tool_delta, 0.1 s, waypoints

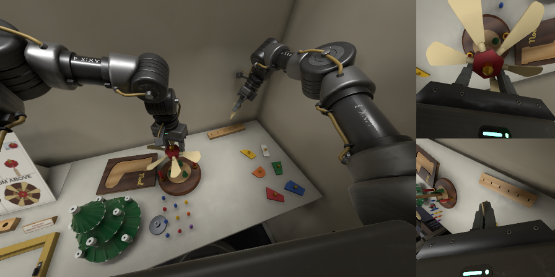R 137 415 584, -46 88 -12, 50 37 79, 2. L -128 423 336, 0 100 0, -96 0 28, 51. Base. Camera 607, 0 74 68, 100 0 0

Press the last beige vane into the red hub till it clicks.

R517441491526508499498 L500499500500500500490 B499500501
